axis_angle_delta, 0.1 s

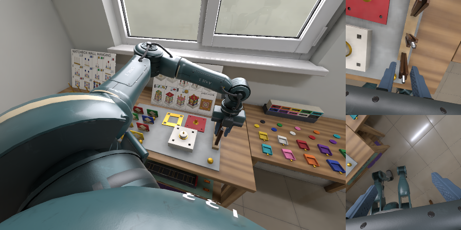R 361 -208 382, 0 0 -100, 0 -100 0, 110. L 469 183 116, 0 0 -100, 50 -87 0, 30. Base. Head 48 42. Camera 85 63 526, 49 56 -67, 75 -66 0

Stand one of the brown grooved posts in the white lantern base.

right position: 0.0 0.0 0.0
left position: 0.0 0.0 -1.5; rotation: -0.41 -0.90 0.10 0.1
base: 0.0 0.0 0.0
